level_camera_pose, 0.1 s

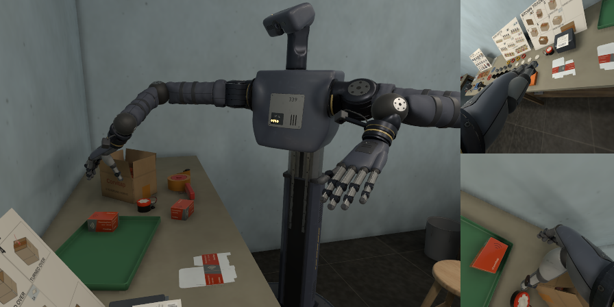R -439 348 1019, 3 98 19, -99 0 15, 96, tips 15 -11 123, 21 103 125, 4 104 125, -13 104 122, -28 102 103. L 260 259 611, -4 100 -4, 72 5 69, 29, tips 56 -104 74, 27 -144 97, 5 -153 102, -17 -145 97, -40 -124 84. Base. Camera 1320, 0 25 97, 100 -1 0
R390587505503598519401500515096t500500500i500500500m500500500r500500500l500500500 L565565403496600496572505569029t500500500i500500500m500500500r500500500l500500500 B500500500

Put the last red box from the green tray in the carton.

R392599492501598518400500505096 L565565403496600497572505569030l500500501
